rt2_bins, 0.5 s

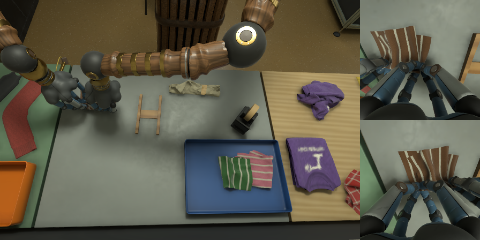R 452 -478 43, 2 24 -97, 76 63 17, 5, tips 0 -11 179, 11 -3 177, -1 14 181, -12 1 180. L 461 -368 43, -1 -15 -99, -65 75 -11, 0, tips 0 8 181, 12 2 181, -1 -12 181, -12 1 180. Base. Camera 824 -112 800, -37 7 -93, 1 100 7

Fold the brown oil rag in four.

0 138 128 117 128 128 128 255 128 128 128 128 128 128 128 128 128 128 128 128 139 128 117 128 128 128 255 128 128 128 128 128 128 128 128 128 128 128 128 128 128 128
